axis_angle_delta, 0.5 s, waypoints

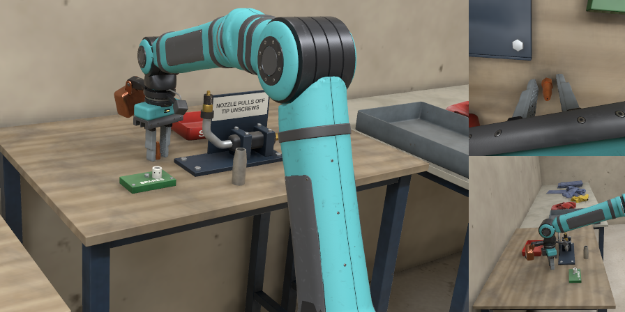R 811 -118 853, 0 0 -100, -24 97 0, 30. Camera -413 630 1392, 73 -58 -35, -60 -80 7

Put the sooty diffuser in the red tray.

position: -0.1 -0.3 7.3; rotation: -0.07 -0.74 -0.67 4.9; gripper: 3.8
